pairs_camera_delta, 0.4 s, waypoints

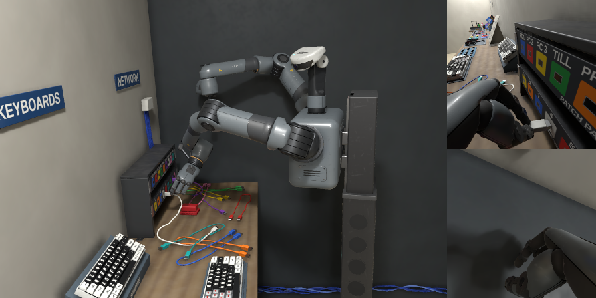R -60 -273 1925, 48 0 87, -85 -24 47, 9, tips 25 28 124, 25 64 124, 6 44 75, -13 40 67. L -204 179 1627, -49 83 26, 9 -25 96, 0, tips 20 -34 124, 24 -49 122, 6 -43 75, -13 -40 67. Base. Camera 674, -5 -97 -25

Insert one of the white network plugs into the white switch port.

R: position x=-6 y=+3 z=+3 rotation rx=-0.1 ry=+0.1 rz=-0.3 grip=+1 thumb thumb_x=+0 thumb_y=+0 thumb_z=+0 index index_x=+1 index_y=+0 index_z=+0 middle middle_x=+0 middle_y=+0 middle_z=+0 ring ring_x=+0 ring_y=+0 ring_z=+0 | L: position x=-11 y=+3 z=+2 rotation rx=+0.2 ry=-0.5 rz=+0.8 thumb thumb_x=+17 thumb_y=-12 thumb_z=-3 index index_x=-1 index_y=+11 index_z=-5 middle middle_x=+0 middle_y=+0 middle_z=+0 ring ring_x=+0 ring_y=+0 ring_z=+0 | base forward=+0 left=+0 turn_left=-0.1
